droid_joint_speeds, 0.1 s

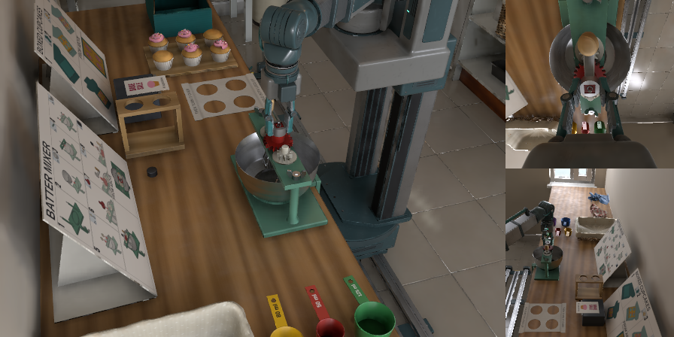R joints -49 102 89 87 0 -103 138, 457 468 189, 0 0 -100, -100 -1 0, 30. Torso joints 609. Base. Camera 784 1358 885, -22 -72 -65, -96 28 1

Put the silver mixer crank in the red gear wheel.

[0.00, 0.00, 0.000, 0.000, 0.00, 0.00, 0.00, 0.80, 0.000, 0.000, 0.000, 0.00]
